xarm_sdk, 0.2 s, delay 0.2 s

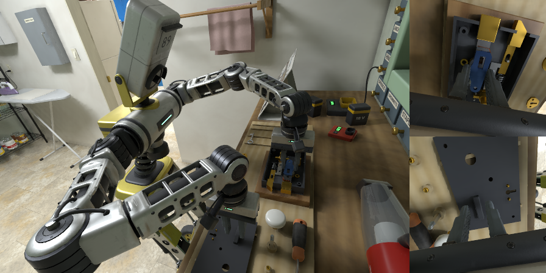R 400 -266 67, 0 0 -100, -100 8 0, 26. L 526 -18 83, 0 1 -100, -99 11 0, 25. Base. Camera 491 -573 539, -33 79 -52, 94 31 -14
right.set_servo_cartesian([400.4, -266.2, 67.0, 180.0, -0.1, -94.6])
right.set_gripper_position(199)
left.set_servo_cartesian([525.9, -18.2, 83.0, 179.8, 0.3, -96.1])
left.set_gripper_position(193)
base.move(0.0, 0.0, 0.0)

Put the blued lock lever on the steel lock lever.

left.set_servo_cartesian([525.7, -17.8, 72.4, 179.8, 0.3, -96.1])
left.set_gripper_position(0)
